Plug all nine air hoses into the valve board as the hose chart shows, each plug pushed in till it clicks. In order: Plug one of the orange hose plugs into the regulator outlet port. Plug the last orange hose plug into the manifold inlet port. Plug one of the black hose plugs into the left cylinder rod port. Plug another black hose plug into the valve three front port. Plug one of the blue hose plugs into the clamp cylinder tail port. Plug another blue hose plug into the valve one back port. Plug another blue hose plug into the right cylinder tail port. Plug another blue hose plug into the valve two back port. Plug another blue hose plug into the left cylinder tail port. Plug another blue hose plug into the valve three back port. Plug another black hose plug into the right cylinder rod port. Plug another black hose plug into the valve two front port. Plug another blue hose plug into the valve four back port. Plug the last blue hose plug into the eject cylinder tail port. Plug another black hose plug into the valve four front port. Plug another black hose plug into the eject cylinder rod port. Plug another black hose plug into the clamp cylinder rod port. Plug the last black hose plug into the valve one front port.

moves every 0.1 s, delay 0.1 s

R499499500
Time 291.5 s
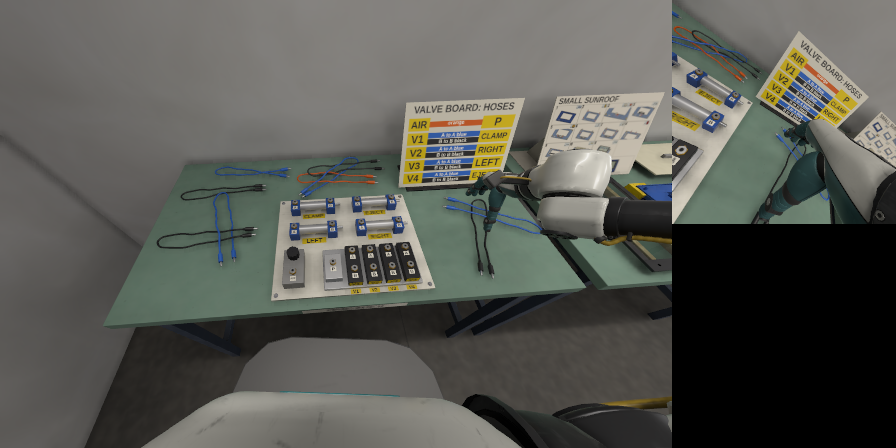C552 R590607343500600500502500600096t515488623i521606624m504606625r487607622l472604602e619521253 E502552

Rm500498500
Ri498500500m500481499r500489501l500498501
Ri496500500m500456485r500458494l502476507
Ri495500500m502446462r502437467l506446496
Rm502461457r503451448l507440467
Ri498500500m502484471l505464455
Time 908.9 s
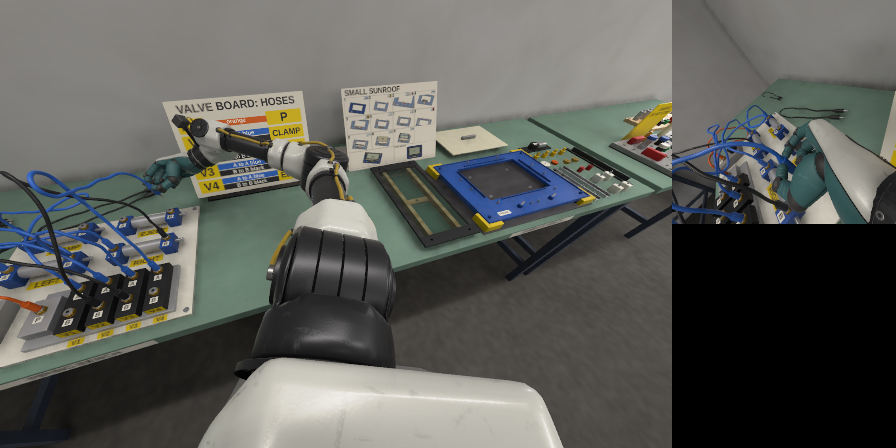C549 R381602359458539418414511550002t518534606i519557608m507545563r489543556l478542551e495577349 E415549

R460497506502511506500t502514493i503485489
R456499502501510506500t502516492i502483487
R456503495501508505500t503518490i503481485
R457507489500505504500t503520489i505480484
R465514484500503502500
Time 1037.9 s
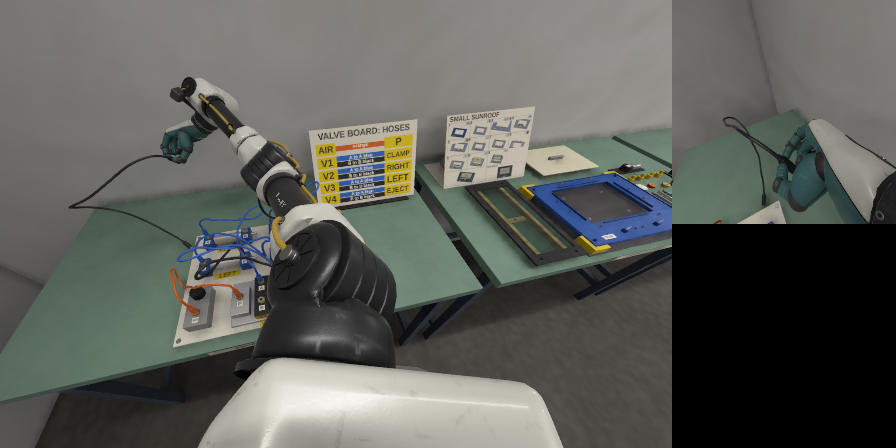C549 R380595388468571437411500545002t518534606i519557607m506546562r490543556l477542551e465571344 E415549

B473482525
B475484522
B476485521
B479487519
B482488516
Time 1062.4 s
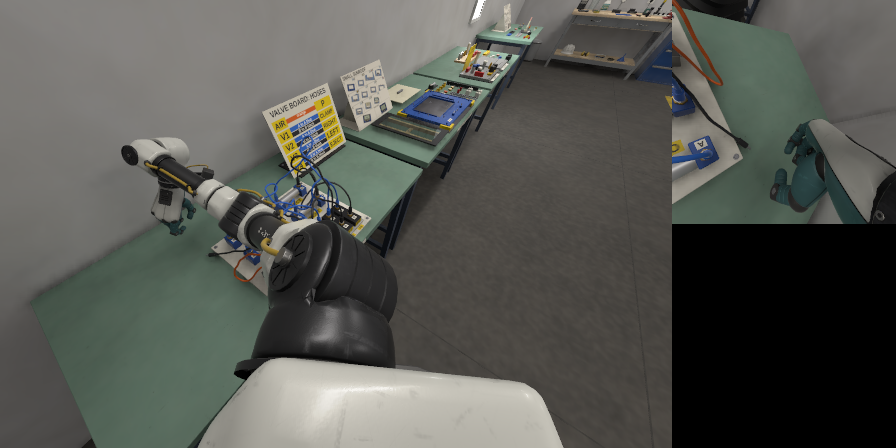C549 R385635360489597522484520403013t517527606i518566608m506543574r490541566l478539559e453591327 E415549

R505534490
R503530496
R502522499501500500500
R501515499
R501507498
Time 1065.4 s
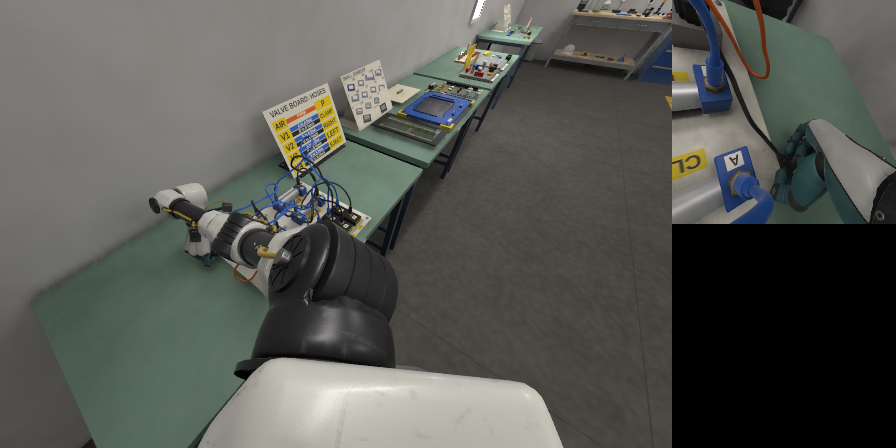C549 R395666356497598520502520402011t517528606i518565608m506543574r490541566l478539559e449596319 E415549

Rt500502500i501495500
R502498499i501495500
Rt500502500i501495500
Rt500502498i500496498
Rt502511494i502489493m500500497r500500498l501500498
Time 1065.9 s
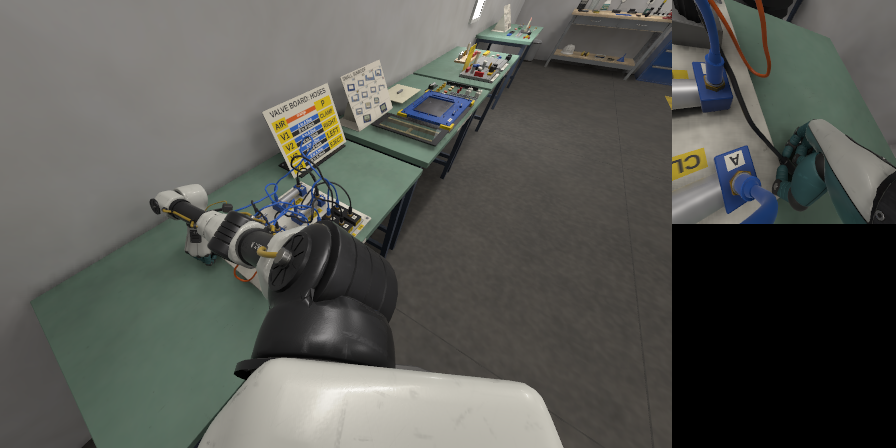C549 R395667356497598520502520402003t517532607i519558609m506543574r490541566l478539559e448595319 E415549

Rt503519489i504483487r500500497
Rt503520488i504482487m500500497r500500497l501500497
Rt502521488i504480486m500500497r500500497
Rm500500497r500500497l500500498
R501496498m500500497r500500497l500500498
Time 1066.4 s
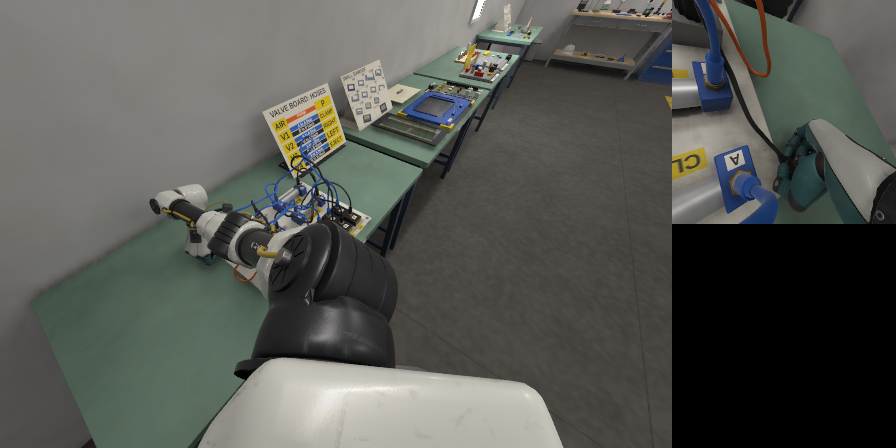C549 R395667356497598520502520402000t517535605i519557607m506543570r490540562l479539556e448595319 E415549

R500490497t503519489m500500497r500500497l500500498
R497483496499500501500
R496478494500499501500i504479486m500500497r500501497l500501498
R495475492502496501500
R493479490506490503500
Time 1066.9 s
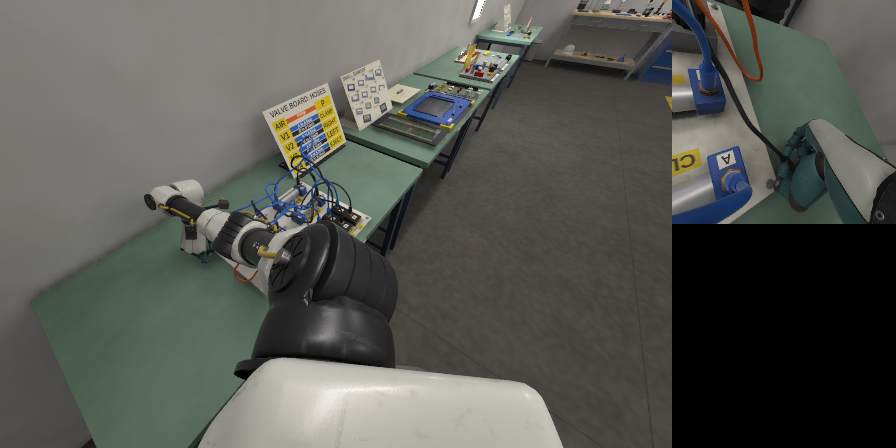C549 R393662355496598520502520402000t517536605i519557608m507544566r490541558l479540553e450597320 E415549

R490484489510484505500m500501498r499501499l500501499
R490490488513481506500
R490491488514480506500
R491489485514479507500
R491484484514480508500
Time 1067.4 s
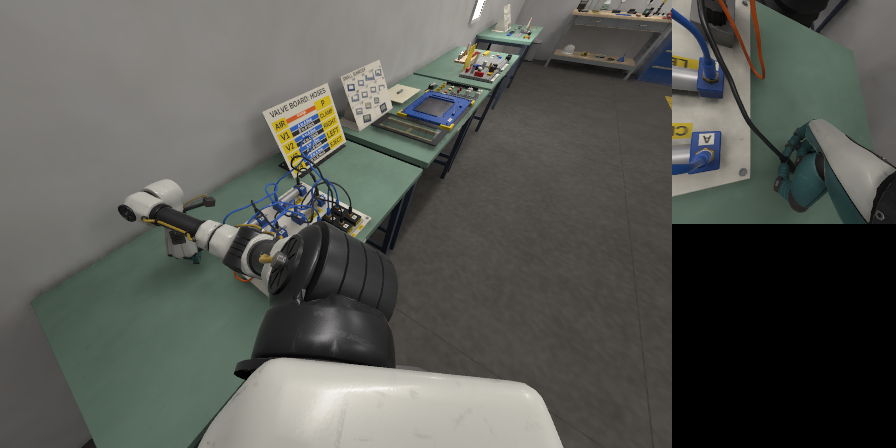C549 R387654350480592534527539412000t517535605i519557608m507545563r490542556l478541552e454604315 E415549

R494480481514481508500
R496478478514481509500
R498476476515481510500
R500475474515482511500
R504473472514482512500
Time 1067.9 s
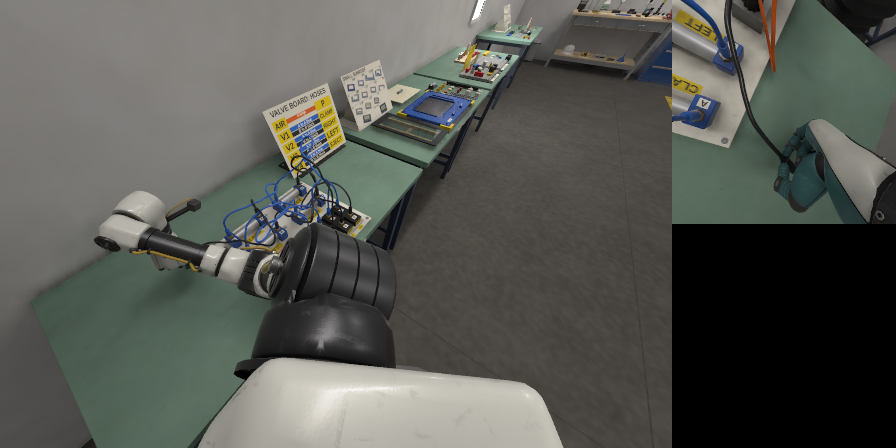C549 R382644341451575544546565439000t517535605i519557608m507545563r490542556l478541552e461615307 E415549

R509472471514483512500
R514472472514486511500
R517472474513488510500
R518475480511491508500
R517479485509494506500
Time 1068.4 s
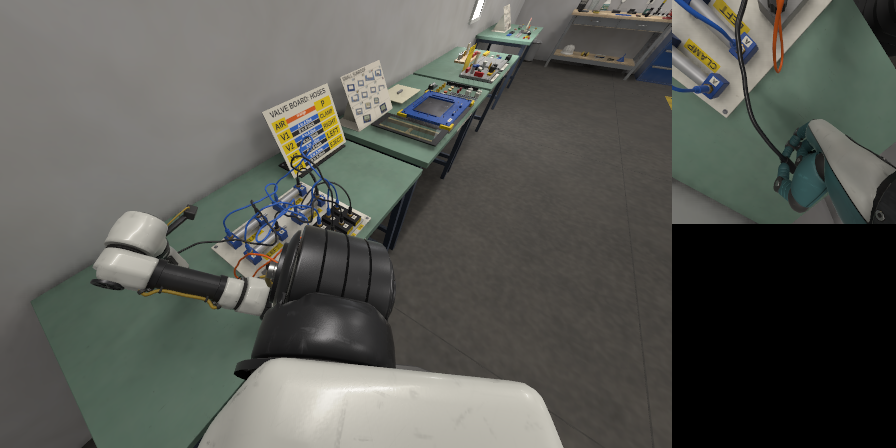C549 R387629326425551542542586472000t517535605i519557608m507545563r490542556l478541552e473625295 E415549

R514484490506496505500
R511489493505498503500
R506494496503499502500
hold
R500498499t504519489i505479484r500501499
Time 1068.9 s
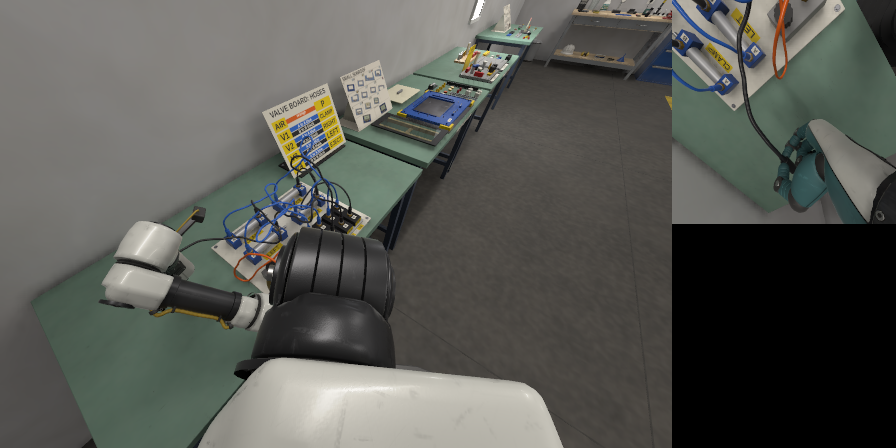C549 R393621322418540541537592485000t517535605i519557608m507545563r490542556l478541552e479629289 E415549

hold
hold
hold
R499499498
R498500498
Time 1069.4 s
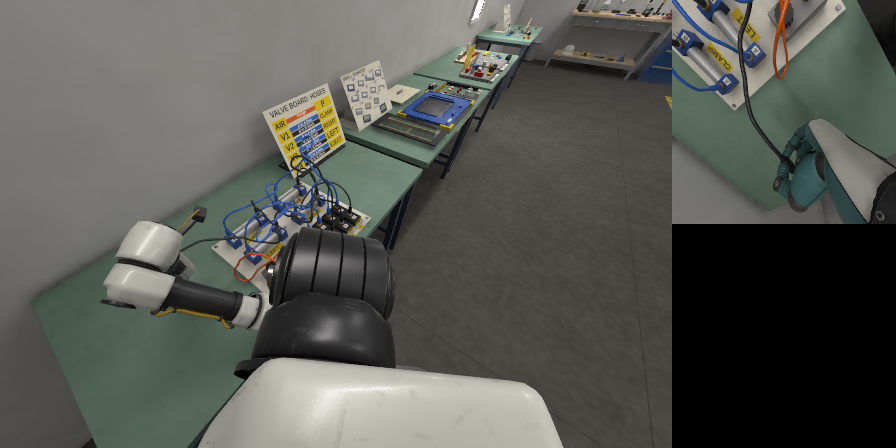C549 R393621322418539541537592485000t518535605i518557608m507545563r490543556l478541551e479629289 E415549

hold
hold
hold
B497503500
B490510499
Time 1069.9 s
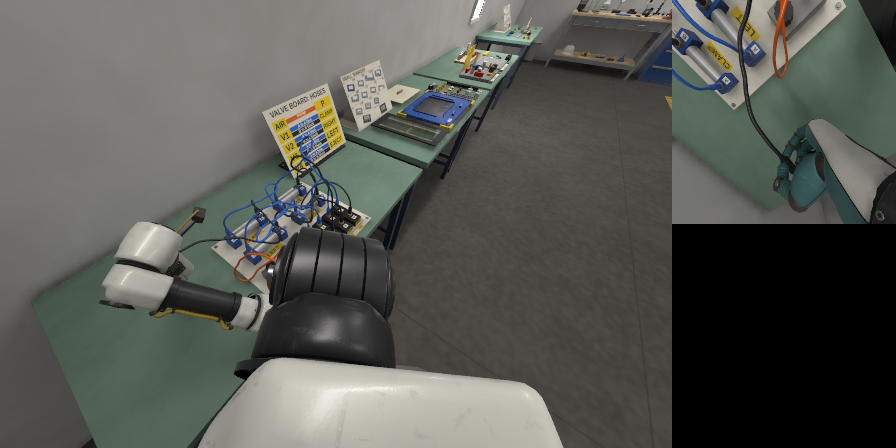C549 R393621322418539541537592485000t518535605i518557608m507545563r490543556l478541551e478629288 E415549

R502497497 B481518499
B473525499
B470528498
B473526498
B480519499
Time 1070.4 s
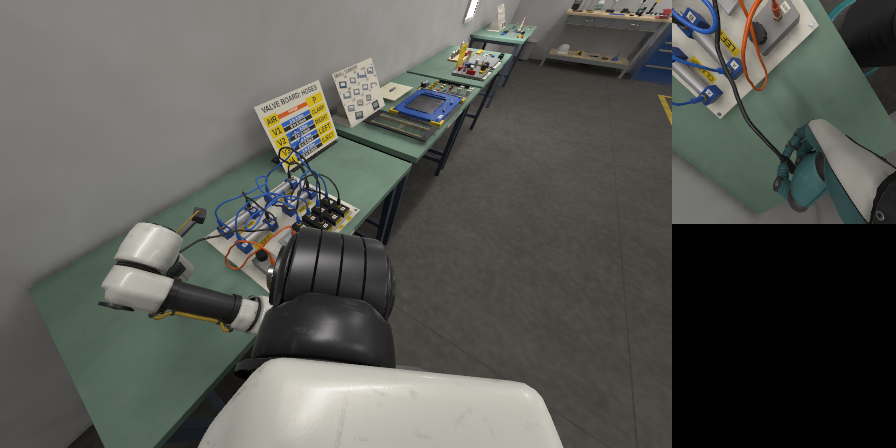C549 R393621321418539541536592485000t518535605i518557608m507545563r490543556l478541551e477629289 E415549

B490509499
hold
hold
hold
hold
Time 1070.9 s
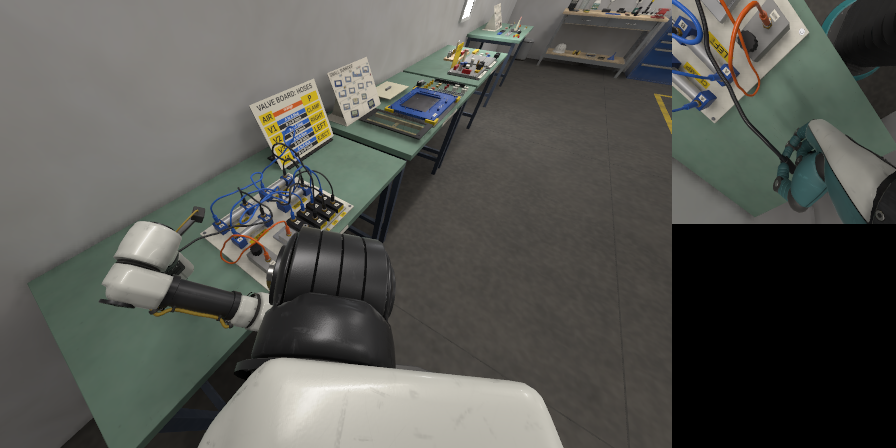C549 R392622322418540541537592485000t518535605i518557608m507545563r490543556l478541551e479629288 E415549

Rt503519490l500500499
hold
hold
hold
R505497502502501500500
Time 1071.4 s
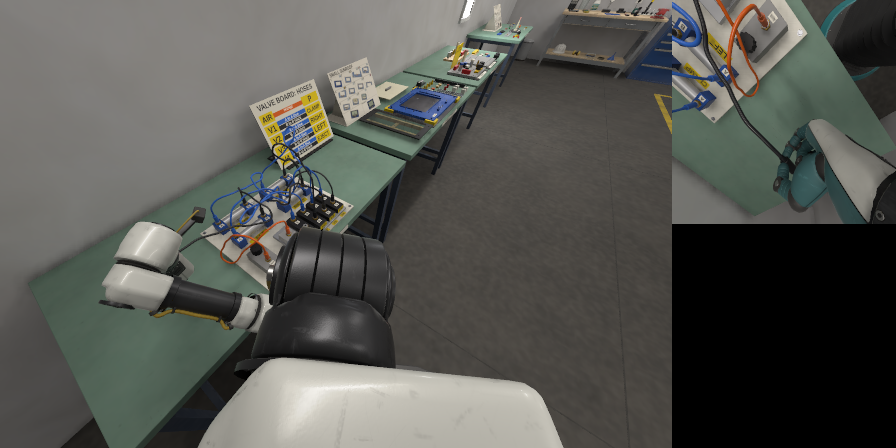C549 R393621322418539541536592485001t517535605i518557608m507545563r490543556l478541551e478629289 E415549

R512494504505502500500
R519492505508503500500
R524490506509504501500
R530488509511505500500
R534488512512506499500
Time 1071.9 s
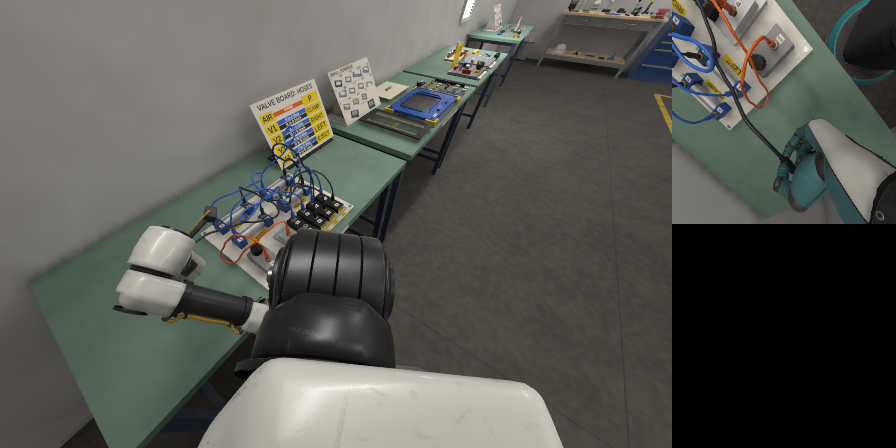C549 R402618325420533550535593494001t517535605i518557608m507545563r490543556l478541551e484630287 E415549

R537490513513507498500
R538493514514508496500
R539496514514509493500
R539498514513509492500
R538500515513508491500
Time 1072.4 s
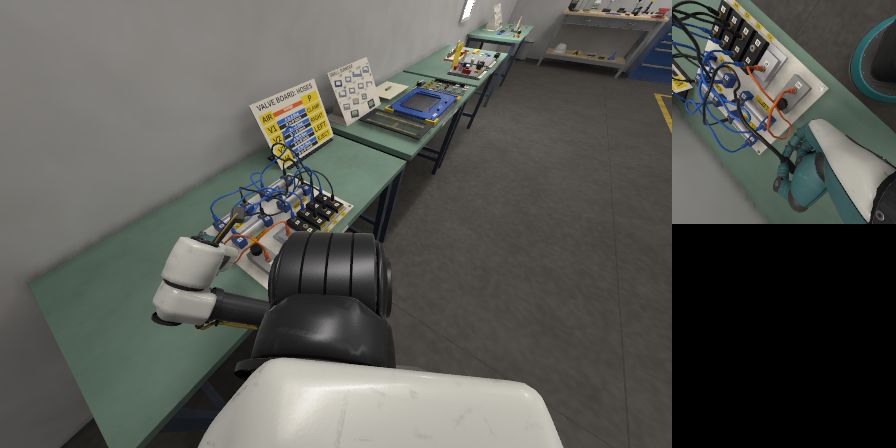C549 R422614334430525567543590511001t517535605i518557608m507545563r490543556l478541551e497632287 E415549

R538502515514507489500
R539504514514506487500
R540504512514505486500
R539506511513503485500
R538509511511502484500
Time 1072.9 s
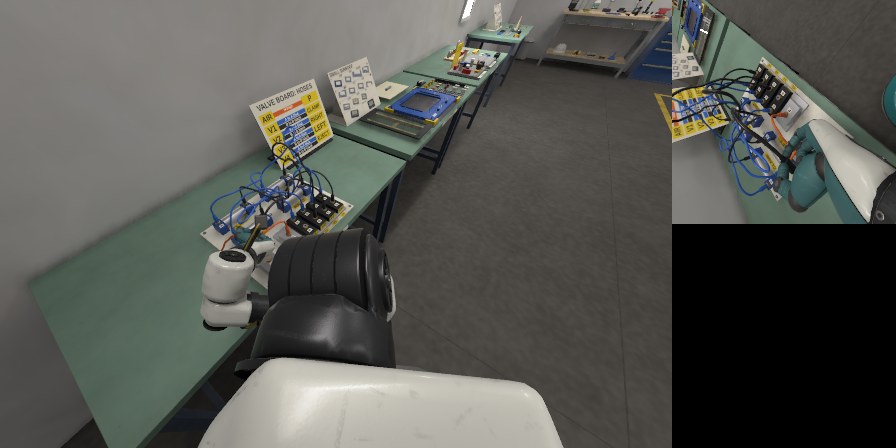C549 R444616343442521579563573527001t517535605i518557608m507545563r490543556l478541551e518628293 E415549

R536513513510500482500
R533517516509499479500
R528520519507498478500
R524522522505497478500
R519523526503497479500
